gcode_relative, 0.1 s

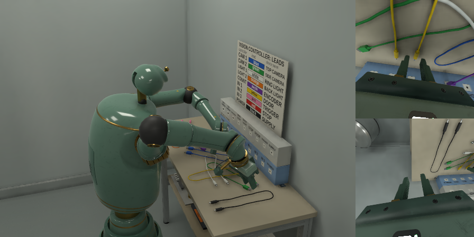R 409 -429 1017, 41 10 -91, -24 97 0, 31. L 565 -9 840, 43 -6 -90, 11 99 -1, 29. Base. Camera -135 -1414 1766, 25 88 -40, 96 -28 -3

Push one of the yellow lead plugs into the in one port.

T2 G91 G1 X1.2 Y0.8 Z-3.6
